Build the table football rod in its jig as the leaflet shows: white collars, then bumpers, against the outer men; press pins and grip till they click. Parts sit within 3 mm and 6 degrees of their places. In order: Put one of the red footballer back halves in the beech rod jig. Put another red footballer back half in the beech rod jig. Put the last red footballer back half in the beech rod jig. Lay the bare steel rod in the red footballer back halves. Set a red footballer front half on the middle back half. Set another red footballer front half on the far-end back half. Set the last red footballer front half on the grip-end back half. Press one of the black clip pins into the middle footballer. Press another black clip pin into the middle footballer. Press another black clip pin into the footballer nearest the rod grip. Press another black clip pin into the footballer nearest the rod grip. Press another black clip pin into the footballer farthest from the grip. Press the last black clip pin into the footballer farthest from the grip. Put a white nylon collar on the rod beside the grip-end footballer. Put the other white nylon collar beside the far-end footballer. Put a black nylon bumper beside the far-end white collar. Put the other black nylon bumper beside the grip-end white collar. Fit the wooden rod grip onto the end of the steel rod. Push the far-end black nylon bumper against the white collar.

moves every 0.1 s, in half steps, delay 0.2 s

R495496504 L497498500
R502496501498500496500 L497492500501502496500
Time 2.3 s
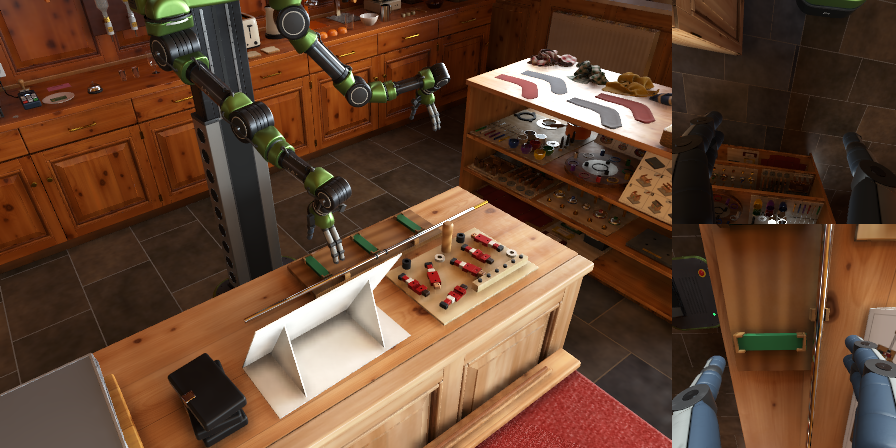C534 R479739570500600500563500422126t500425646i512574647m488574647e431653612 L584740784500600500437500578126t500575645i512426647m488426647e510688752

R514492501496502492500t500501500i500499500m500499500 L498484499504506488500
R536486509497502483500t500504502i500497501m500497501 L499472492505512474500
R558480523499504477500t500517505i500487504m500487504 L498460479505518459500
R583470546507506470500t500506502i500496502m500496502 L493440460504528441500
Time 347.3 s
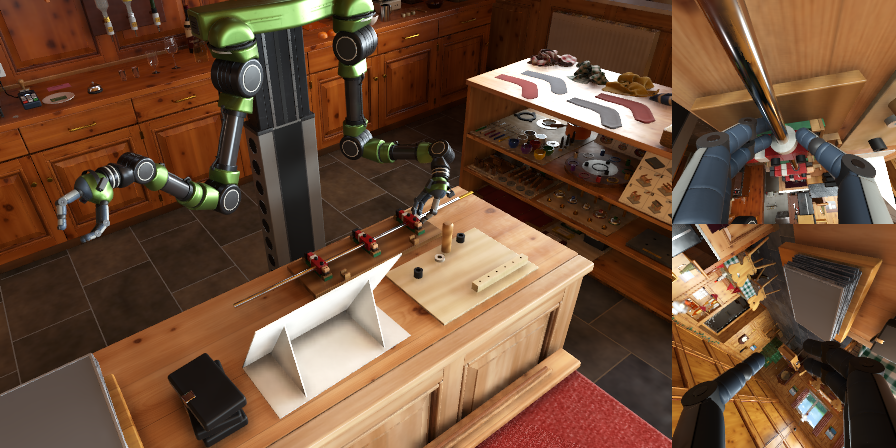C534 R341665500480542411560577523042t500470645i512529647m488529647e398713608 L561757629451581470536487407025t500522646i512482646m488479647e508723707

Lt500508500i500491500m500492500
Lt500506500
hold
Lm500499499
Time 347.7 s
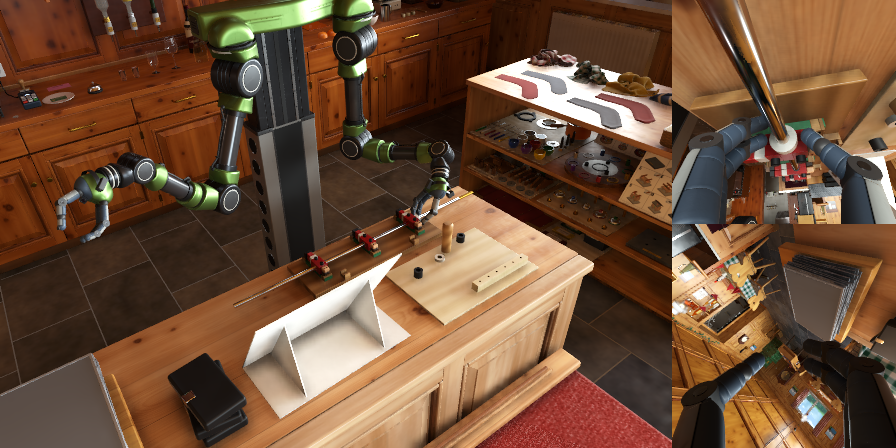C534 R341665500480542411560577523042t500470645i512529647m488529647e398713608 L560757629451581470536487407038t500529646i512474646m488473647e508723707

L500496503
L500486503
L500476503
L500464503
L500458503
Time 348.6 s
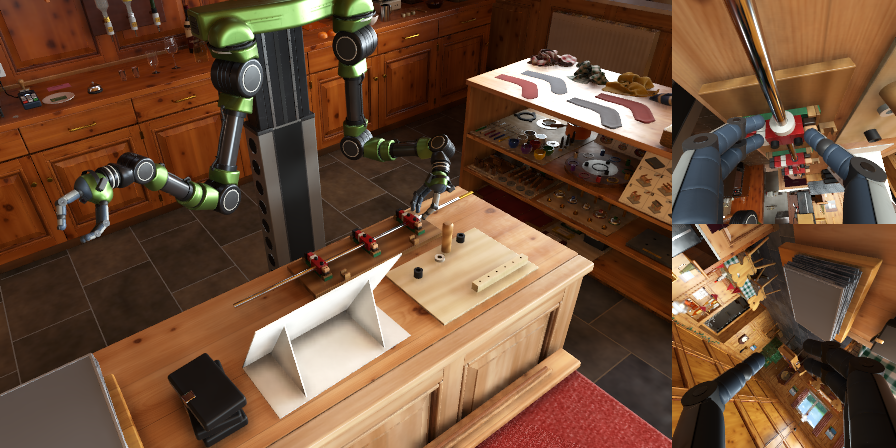C534 R341665500480542411560577523042t500470645i512529647m488529647e398713608 L561751629451582470536487408043t500531646i512471646m488471646e509723706

L500496503
hold
hold
hold
hold
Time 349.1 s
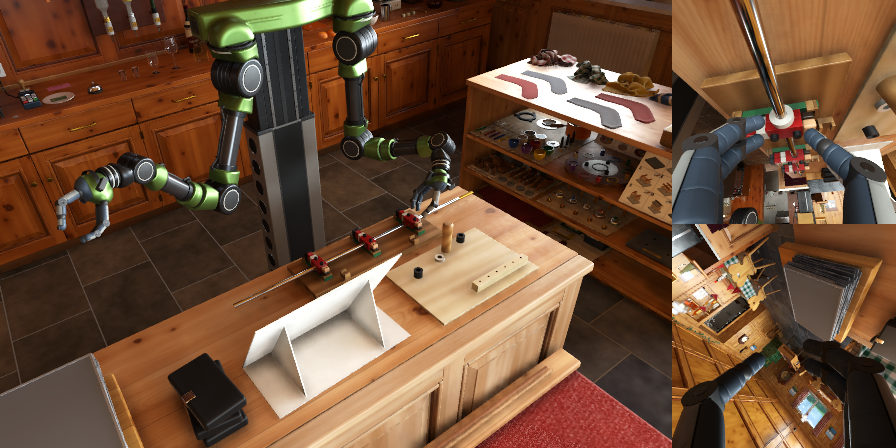C534 R341665500480542411560577523042t500470645i512529647m488529647e398713608 L561749629451581470536487407043t500531646i512471646m488471646e509723706

R514502508499498494500 L506490509500496497500t500497499i500501500m500501500
R528508513497496488500 L514480518499490492500t500494499i500504500m500503500
R555520523493490475500 L531468538500478480500t500498499i500501500m500501500
R581530532492484464500 L550460557500468470500t500496499i500503500m500503500
R612540540491480448500 L568448580501456458500t500502500i500499500m500500501
R636550548490476436500 L583440596502448450500t500502501
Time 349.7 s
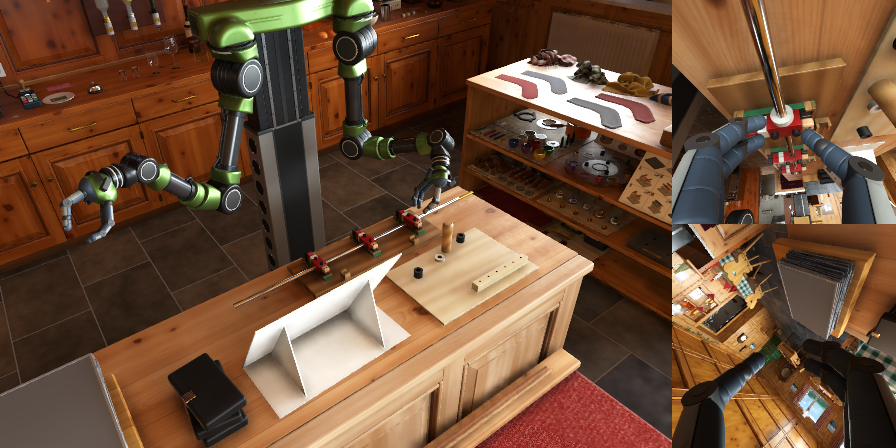C534 R345667501485542410564573523042t500470645i512529647m488529647e399714610 L563747631456583467540485409037t500527645i512473646m488473646e508723707

R652556553492474427500 L592434608506444445500m500499500
R658560555496472425500 L598432610509444444500
R661560555500472423500 L601432609510446446500
R661560555505472419500 L605432607512448447500
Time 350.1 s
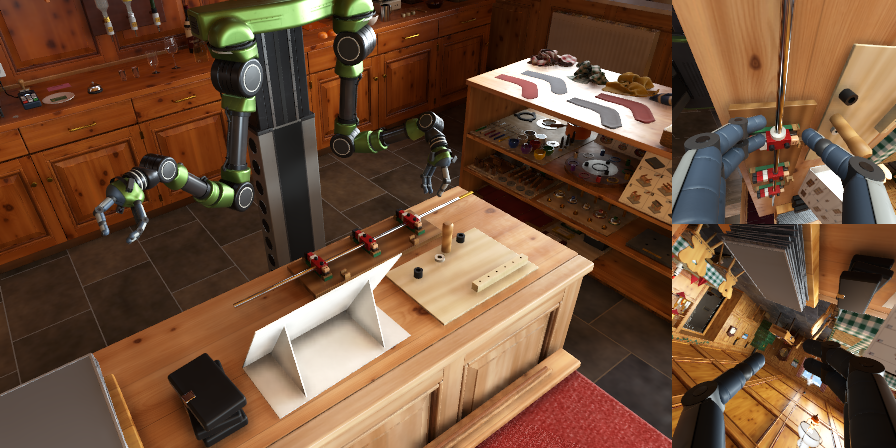C534 R365675508508538408581551528042t500470645i512529647m488529647e407719621 L576738644487591460557474422039t500529645i512472646m488473647e498722711

R663560556511472418500 L605432607515452449500
R663560556516472417500 L601432609518454449500
R661562555522472419500 L596434613520454450500
R662562553527474420500 L593434616521454451500
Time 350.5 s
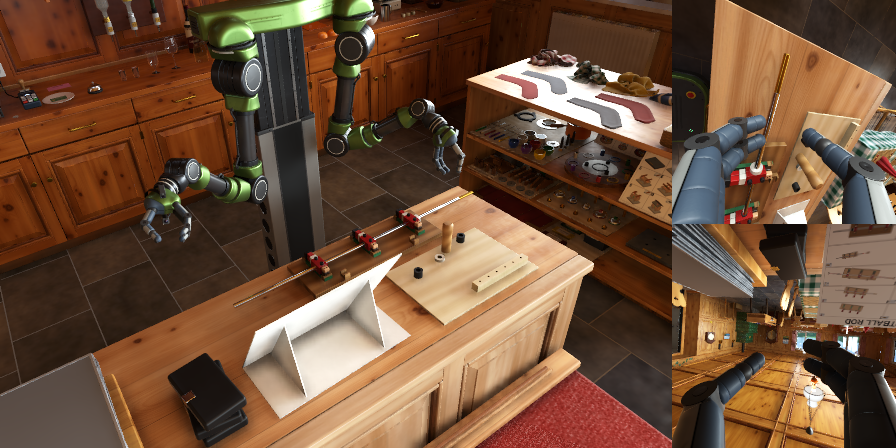C534 R392684517537529412590512542042t500470645i512529647m488529647e417722636 L593727662525591468568460438040t500529646i512472646m488472646e492721710

R661562555533474422500 L593434616525456453500
R663562556536474425500 L594434615526458455500
R663562556542472427500 L593436609528462456500
R663564556547472430500 L591438602528464459500
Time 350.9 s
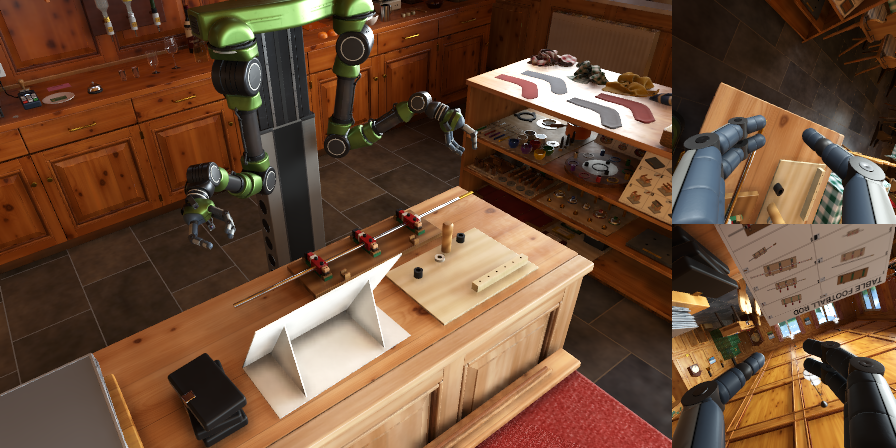C534 R419694525559518421579467552042t500470645i512529647m488529647e422722649 L609717680554583488569448450040t500529646i512472646m488472646e492721708

R663564556550472435500 L582446591526470465500
R663564556554472440500 L572452578524474471500
R663562556558472446500 L556464562519480477500
R663562559562472449500 L540472547515484484500
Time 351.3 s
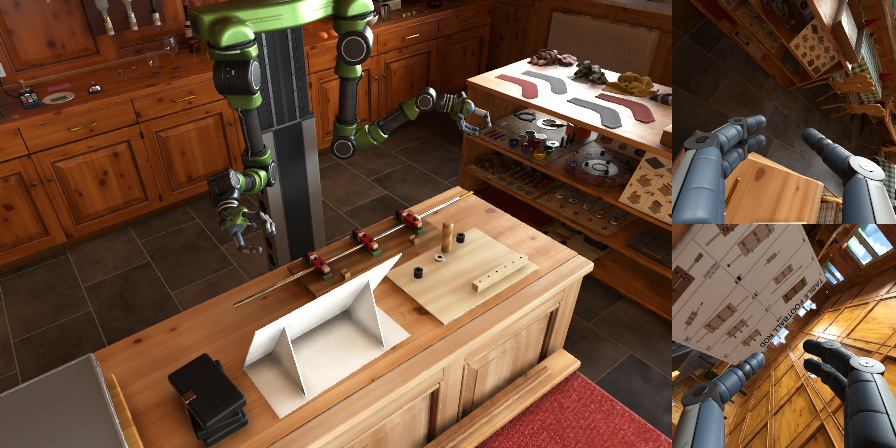C534 R445704534575508434551429549042t500470645i512529647m488529647e422721658 L624707697572569511566439456040t500529646i512472646m488472646e498722707

R663562559565472456500 L524482528508490489500
R662564560567472460500 L511490516
R662562560568472468500
R662562560569472474500
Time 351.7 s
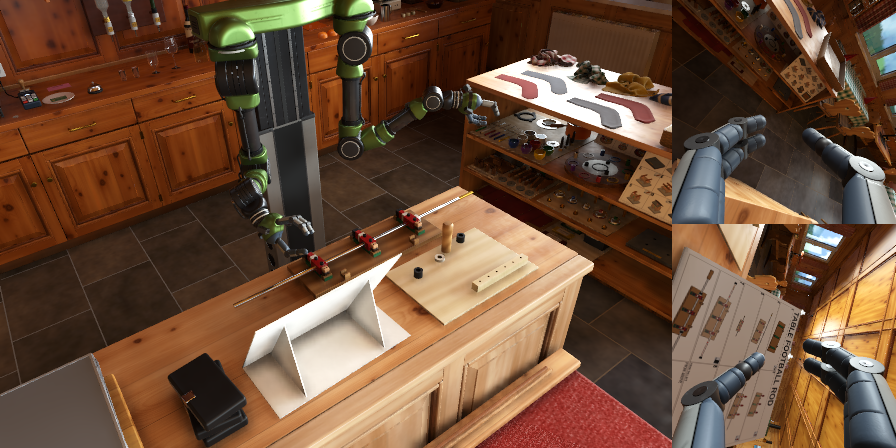C534 R472714544585504448520406526042t500470645i512529647m488529647e418721659 L632701706576560525564436456040t500529646i512472646m488472646e504722706

R663562559570472482500
R663562559571474488500
R663560559574476495500
R663560559573478502500
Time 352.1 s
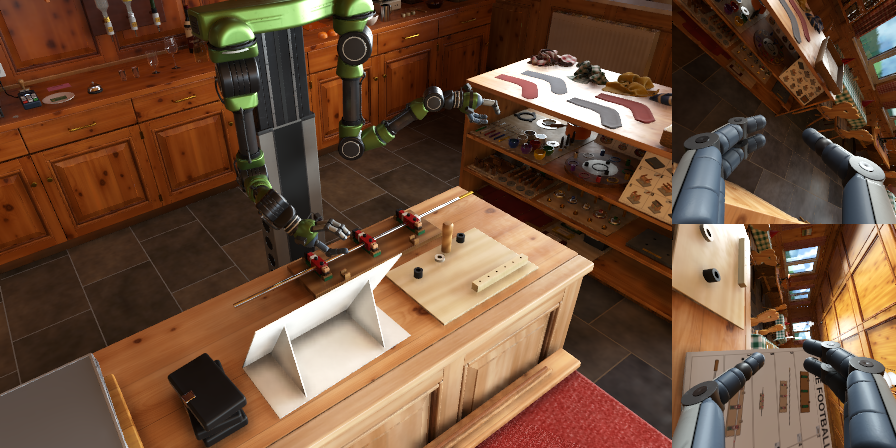C534 R498724553592506462503400490042t500470645i512529647m488529647e417722651 L633701707577558526563436456040t500529646i512472646m488472646e504722706

R665558560573478509500
R665558560571480515500
R665558560572482521500
R662558560573484529500
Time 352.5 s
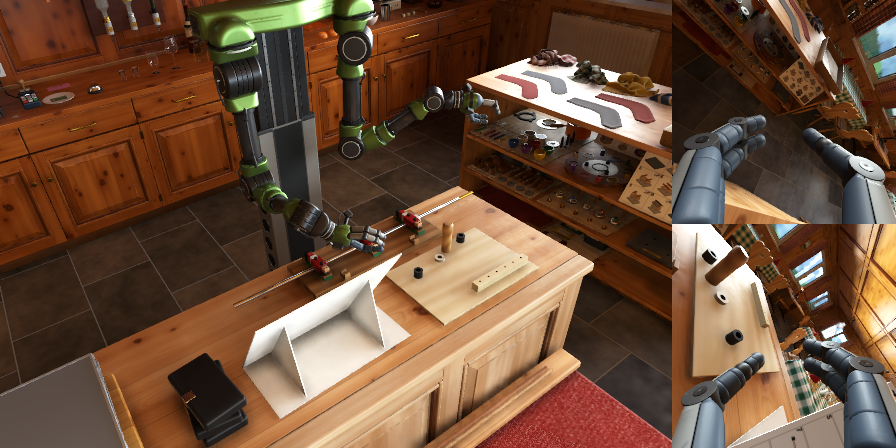C534 R524734563596517478505412452042t500470645i512529647m488529647e423722637 L633701707577558526563436456040t500529646i512472646m488472646e504722706

R656554558570486537500
R646550555566488542500
R626544548558490543500
R602536541550492540500
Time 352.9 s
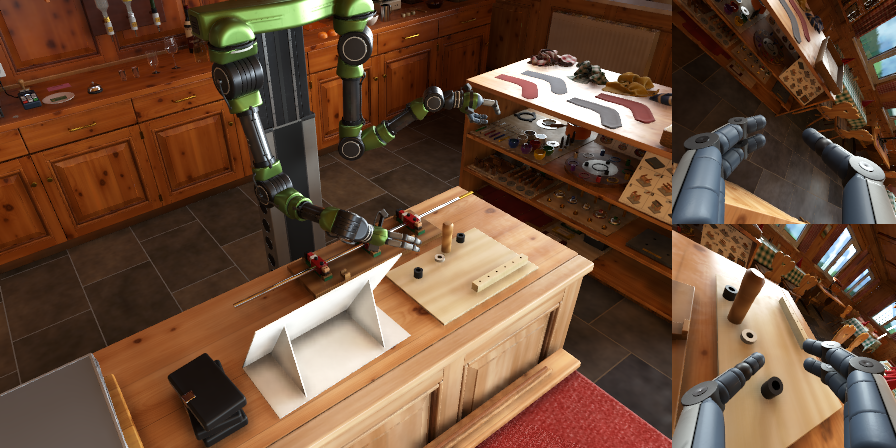C534 R550745573594535497520439423042t500470645i512529647m488529647e440718622 L633701707577558526563436456040t500529646i512472646m488472646e504722706

R569528531536494532500
R540522520523496522500
R519516511512498514500
R508510506
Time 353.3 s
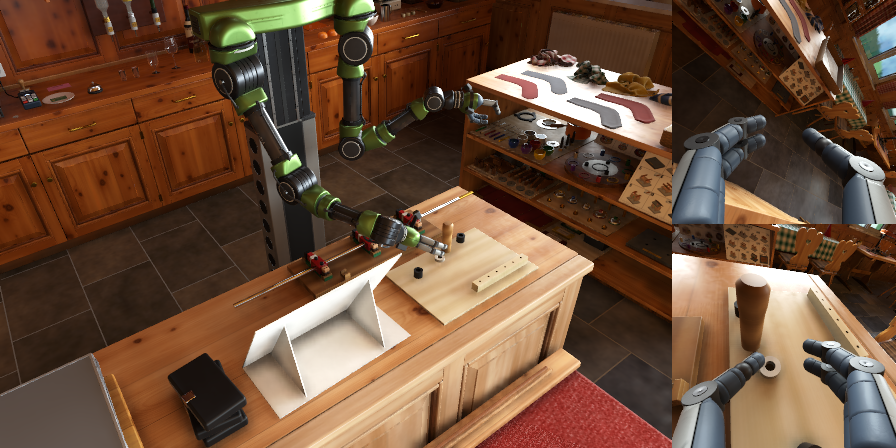C534 R568752580583553515534470411042t500470645i512529647m488529647e461707610 L633701707577559526563436456040t500529646i512472646m488472646e504722706

R502506504503500502500
R500502503502500501500
hold
hold
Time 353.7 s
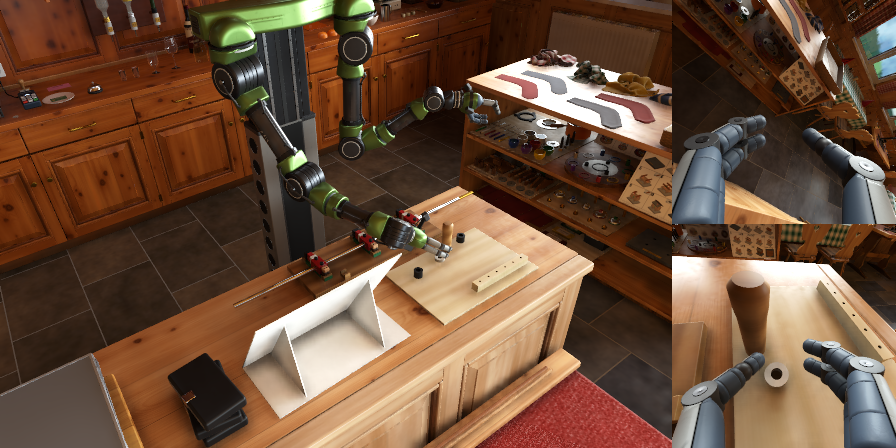C534 R571755581580557518537478410042t500470645i512529647m488529647e465703607 L633701707577559525563436456040t500529646i512472646m488472646e504722706

hold
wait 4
R494498498 L496496499
hold
R494498498
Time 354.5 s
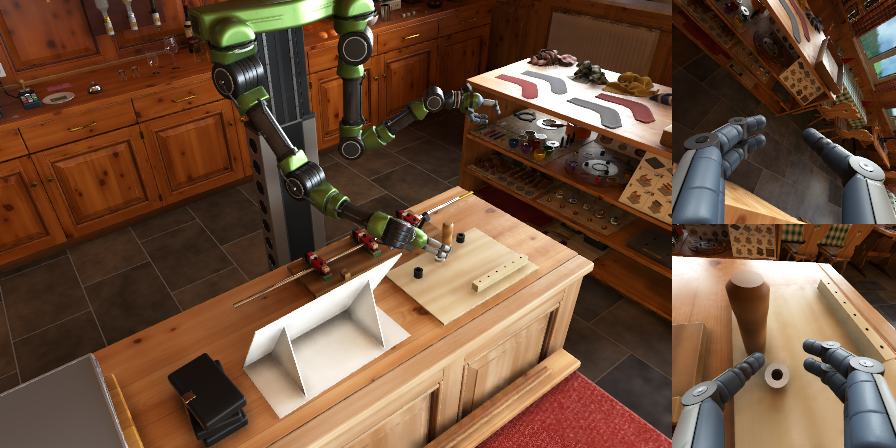C534 R571755582580557519537478410042t500470645i512529647m488529647e466703607 L633701707577559525563436456040t500529646i512472646m488472646e504722706

L496498499
hold
hold
hold
hold
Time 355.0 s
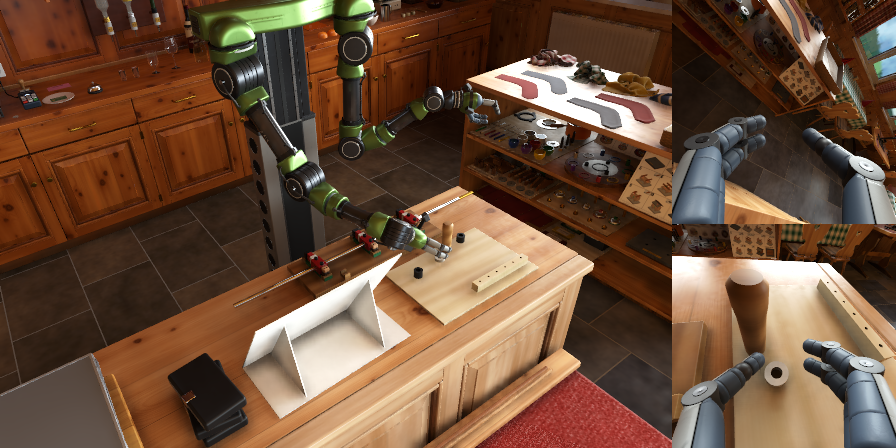C534 R571755581580557519537478410042t500470645i512529647m488529647e465703607 L633701706577559525563436456040t500529646i512472646m488472646e504722706

L496498502
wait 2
R494510505
R490522510
R490530510
R492530507
R496526505
